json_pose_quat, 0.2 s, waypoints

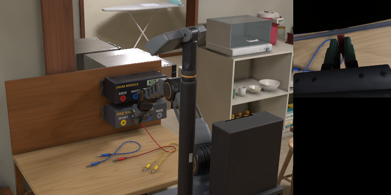R 711 -74 122, 56 0 -83, -1 -100 -1, 12. Base. Camera -1196 965 987, 82 -47 -33, -49 -87 0
{"arm": {"position": [0.711, -0.074, 0.122], "rotation": [0.002, -0.957, 0.006, -0.291], "gripper": 0.012}, "base": [0.000, 0.000, 0.000]}

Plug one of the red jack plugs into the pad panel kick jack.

{"arm": {"rotation": [0.001, -0.956, 0.007, -0.294], "gripper": 0.034}}
